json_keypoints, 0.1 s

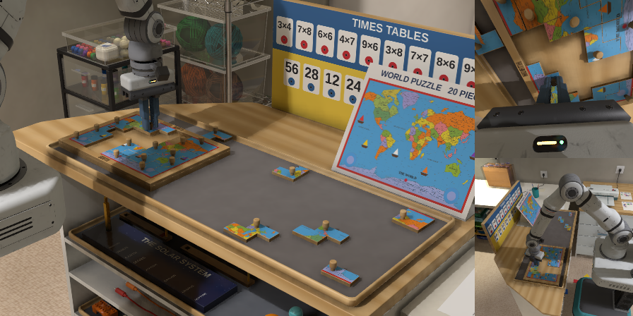R 532 139 44, 0 0 -100, -98 18 0, 10. Base. Camera -355 -1034 667, 63 64 -44, 71 -71 0
{"arm": {"points": [532.0, 138.6, 163.7, 546.7, 135.8, 43.6, 516.8, 141.4, 43.7]}, "base": [0.0, 0.0, 0.000]}

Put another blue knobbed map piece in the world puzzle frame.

{"arm": {"points": [532.7, 140.7, 161.4, 545.5, 138.4, 41.4, 519.7, 143.1, 41.4]}}
